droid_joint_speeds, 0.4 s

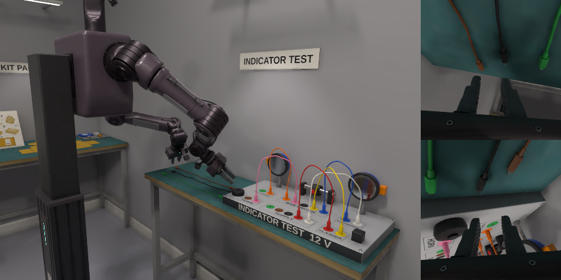R joints 44 35 -81 86 -38 -81 -6, 535 -229 879, 53 -51 -68, 83 45 32, 29. L joints 37 17 -57 69 -63 -91 8, 533 187 875, 33 58 -74, -94 25 -23, 28. Torso joints 864. Base. Camera -393 -1064 1316, 67 71 -21, 73 -69 1

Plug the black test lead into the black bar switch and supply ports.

[0.01, -0.44, 0.03, -0.61, -0.24, -0.21, -0.39, 0.74, 0.20, -0.29, -0.29, -0.68, -0.11, -0.08, -0.17, 0.75, -0.001, 0.000, 0.000, 0.000]
